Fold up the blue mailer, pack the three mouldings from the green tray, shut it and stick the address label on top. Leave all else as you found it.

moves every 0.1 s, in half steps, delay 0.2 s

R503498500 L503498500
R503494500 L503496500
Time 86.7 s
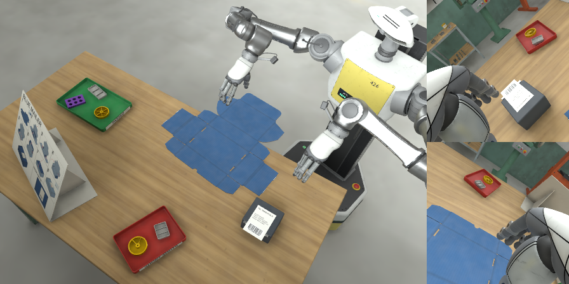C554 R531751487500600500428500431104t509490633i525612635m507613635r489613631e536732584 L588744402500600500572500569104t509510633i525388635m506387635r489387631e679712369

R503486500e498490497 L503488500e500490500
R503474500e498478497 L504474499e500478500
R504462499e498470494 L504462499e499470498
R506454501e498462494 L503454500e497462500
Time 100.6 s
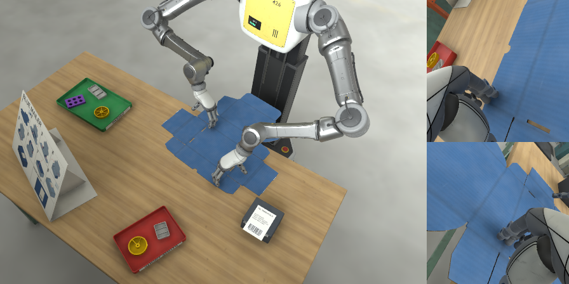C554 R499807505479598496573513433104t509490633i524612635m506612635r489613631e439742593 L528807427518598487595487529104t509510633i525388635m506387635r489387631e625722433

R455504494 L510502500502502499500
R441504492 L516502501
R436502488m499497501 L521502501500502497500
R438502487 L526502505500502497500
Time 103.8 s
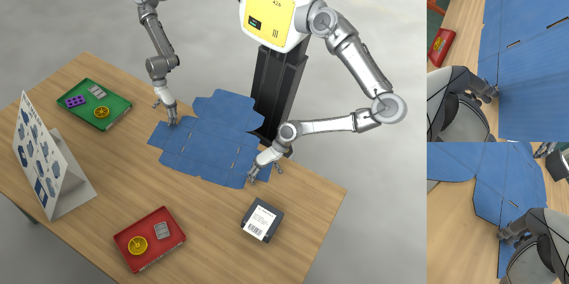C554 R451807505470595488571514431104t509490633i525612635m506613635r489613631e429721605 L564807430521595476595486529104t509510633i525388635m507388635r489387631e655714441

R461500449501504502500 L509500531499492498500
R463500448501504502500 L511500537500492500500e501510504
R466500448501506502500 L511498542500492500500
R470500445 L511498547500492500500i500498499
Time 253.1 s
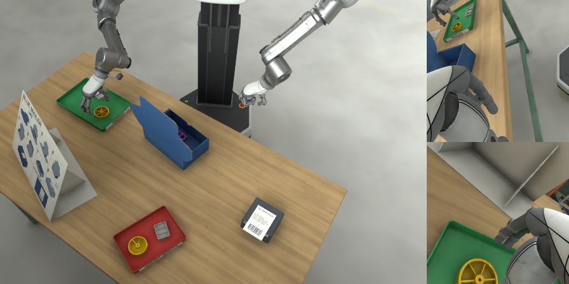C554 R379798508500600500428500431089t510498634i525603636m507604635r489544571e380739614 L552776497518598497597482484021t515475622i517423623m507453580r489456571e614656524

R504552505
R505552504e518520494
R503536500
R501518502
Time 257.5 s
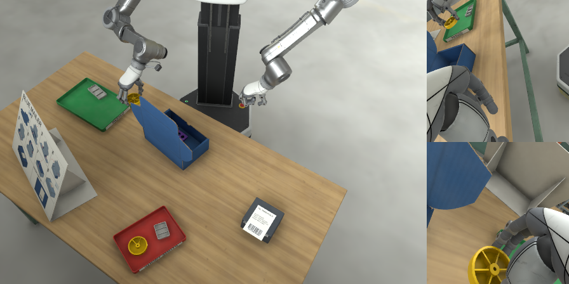C554 R426783507500600499429499430060t512510634i526586635m507586635r489546560e398752596 L552776497518598497597482484021t515475622i517423623m507453580r489456571e614656524

R593494447502496499500t501516499e569510420
R589498442t501516499e570504424
R586500437t501516499e570496424
R580500434499498498500t501516499
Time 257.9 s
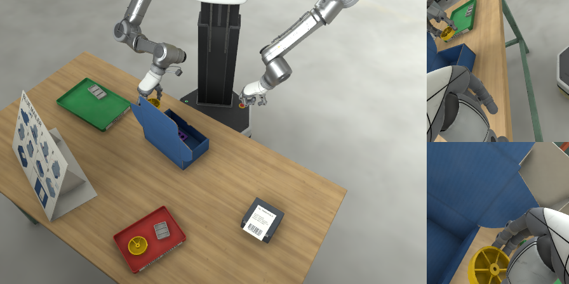C554 R447782496499600500430500428060t512510634i526586635m507586635r489546560e413755579 L552776497518598497597482484021t515475622i517423623m507453580r489456571e614656524

R576502427t501517499
R570504424499498498500t501516499
R568506421t501516499
R563508417497498500500t501516499
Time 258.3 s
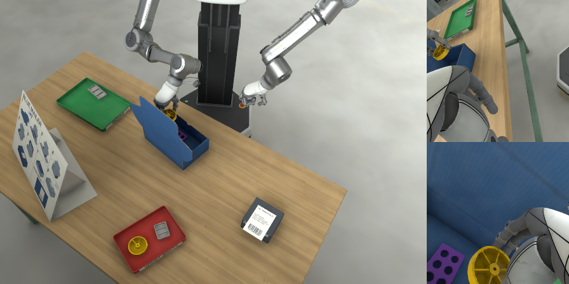C554 R465783480500600501431500428060t512510634i526586635m507586635r489546560e429752563 L552776497518598497597482484021t515475622i517423623m507453580r489456571e614656524

R559508415t501517499e568458434
R551508421497498500500t501517499
R528504451t501516499
R508500484t501516499
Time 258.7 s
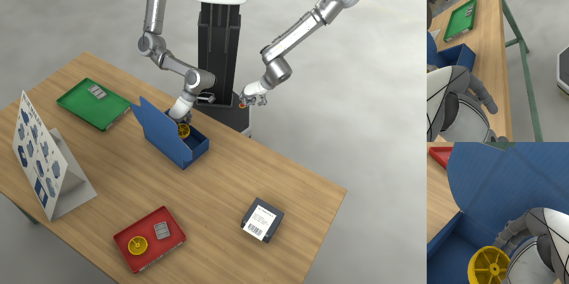C554 R479785462499600501432500427060t512510634i526586635m507586635r489546560e444743549 L552776497518598497597482484021t515475622i517423623m507453580r489456571e614656524

Rt501516499
Rt501516499
R495498504t501516499
Rt501516499
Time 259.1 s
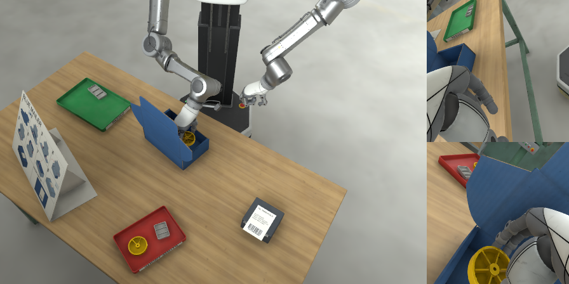C554 R481785457499600500432500426060t512510634i526586635m507586635r489546560e446742548 L552776497517598497597482484021t515475622i517423623m507453580r489456571e614655524

R498514501t501516499
R500542503t501516499
R498564504t501516499
R498568504t501516499
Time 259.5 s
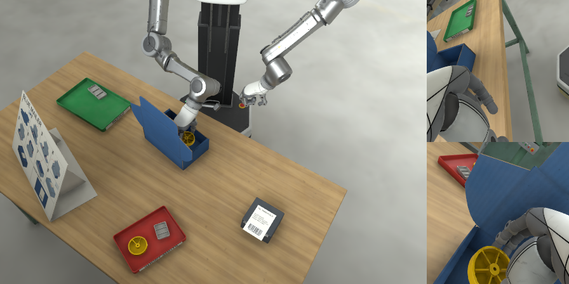C554 R481788457500600500432500426060t512510634i526586635m507586635r489546560e447743549 L552776497517598497597482484021t515475622i517423623m507453580r489456571e614656524

R498564504t501516499
R498554504t501516499
R500542503t501516499e510500500
R500530503t501516499
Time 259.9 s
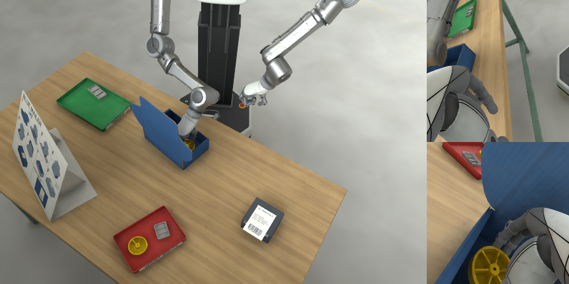C554 R481803457499600500432500427060t512510634i526586635m507586635r489546560e450746551 L552776497517598497597482484021t515475622i517423623m507453580r489456571e614656524

R497518502t501516499
Rt501516499
Rt501516499
Rt501516499
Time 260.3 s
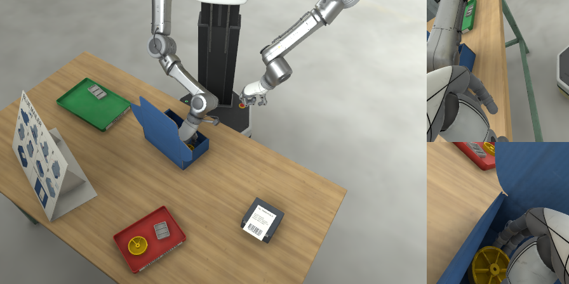C554 R481809457499600500432499426060t512510634i525586635m507586635r489546560e451746552 L552776497517598497597482484021t515475622i517423623m507453580r489456571e614656524

Rt501516499
Rt500508500i500496500m500496500
Rt500501500i500501500m500500501
Rt500499500m500501500
Ri500501500
Rt500499500i500501500m500502500
Ri500502500m500502500
Rt499496500i500506500m500506500
Rt499495500i500511500m500511500r500498505
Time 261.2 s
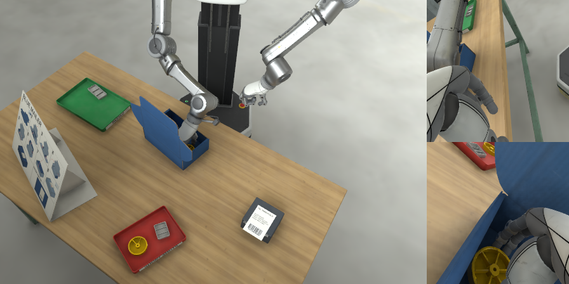C554 R481809457500600500432499426064t511507634i526588635m507587635r489546560e451746552 L552776497517598497597482484021t515475622i517423623m507453580r489456571e614656524

Rt500497500i500511500m500512500r500499506
Rt500500499i500508500m500510500r500499506
R500474503t500502500i500501500m500507500r500499506
R500432503i500497500
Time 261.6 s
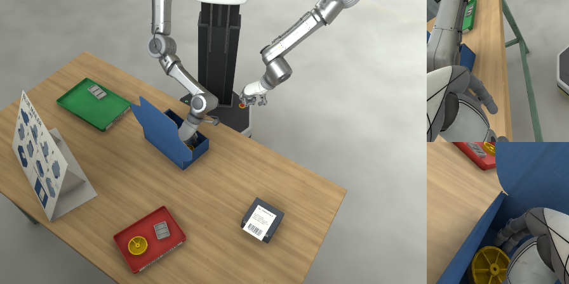C554 R481809457499600500432499426079t511504634i526599635m507598635r489545566e451746552 L552776497517598497597482484021t515475622i517423623m507453580r489456571e614656524

R498404507500498500500t499496500i500502500m500505500r500499504
R495396514500496500500t499492500i500507500m500508500e469484489
R487410535500488500500t498489500i500510500m500508500
R477436565502476499500t498489499m500507500
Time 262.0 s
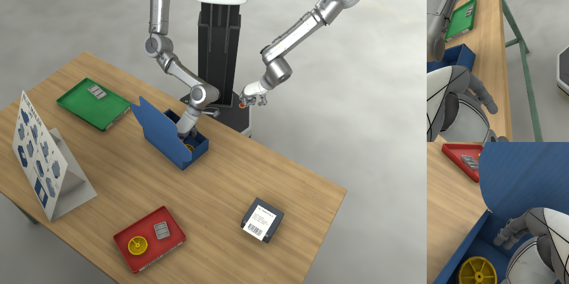C554 R481791459500600499433499426086t511502634i526601636m507605635r489544571e445745551 L552776497517598497597482484021t515475622i517423623m507453580r489456571e614656524

R464456585503468500500i500505500m500503500
R454460588501464502500i500504500e403514554
R447462586501462502500t500499500e396502554
R439464582503462500500
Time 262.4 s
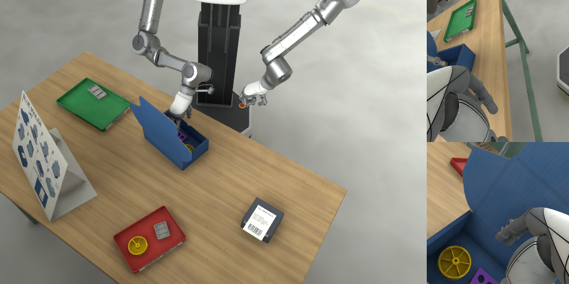C554 R474779474500600499451499413104t509491633i526611635m507611635r489544571e426749561 L552776497517598497597482484021t515475622i517423623m507453580r489456571e614656524

R433462574503462500500
R428462567502462499500
R422464562502462499500
R415464557503462500500e389444569
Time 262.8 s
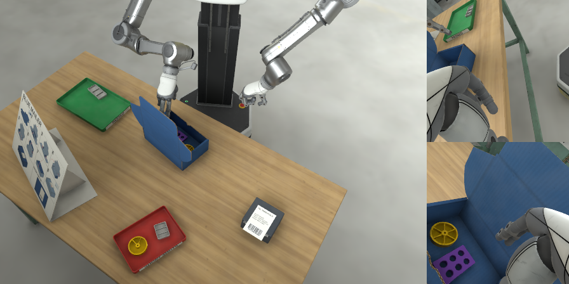C554 R460772490500600499477499403104t509491633i526610636m507611635r489544571e403746575 L552776497517598497597482484021t515475622i517423623m507453580r489456571e614656524

R412468552503462500500e390430571
R408472547502462499500
R405478544502464499500
R403482541502466499500
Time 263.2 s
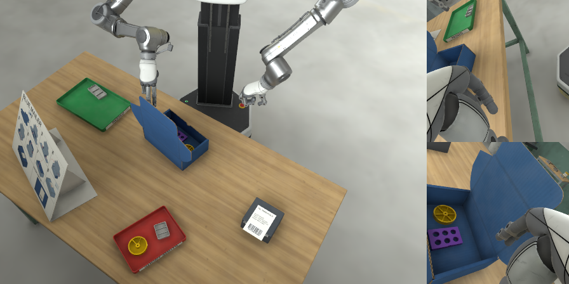C554 R441765501500600500506500400104t509491633i526610636m507611635r489544571e380732592 L552776497518598497597482484021t515475622i517423623m507453580r489456571e614656524

R403486538500466500500
R402492537500468500500
R402500537500470500500
R405508537500470500500
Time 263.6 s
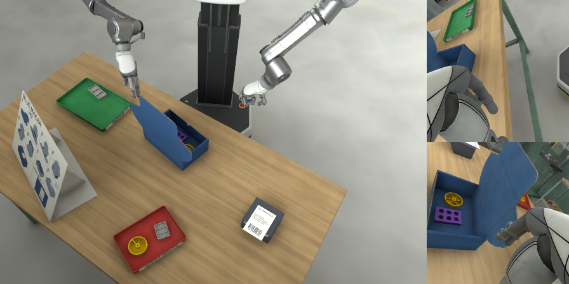C554 R419762510500600500532500405104t509491633i526610636m507611635r489544571e364711609 L552776497518598497597482484021t515475622i517423623m507453580r489456571e614656524

R407516536500472500500
R408524537502474499500
R413532541500476500500
R417540543500478500500
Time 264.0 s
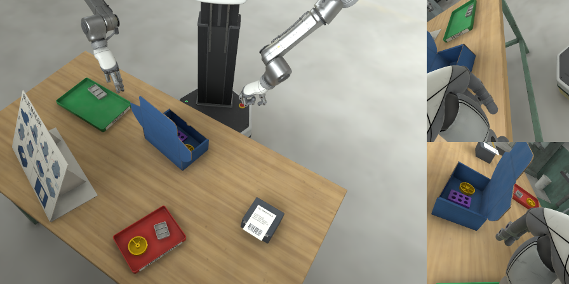C554 R398766518500600500551500414104t509491633i526610636m507611635r489544571e359688618 L552776497518598497597482484021t515475622i517423623m507453580r489456571e614656524

R424550545501480502500
R434558548501482502500
R442566552501484502500
R447568553501486502500
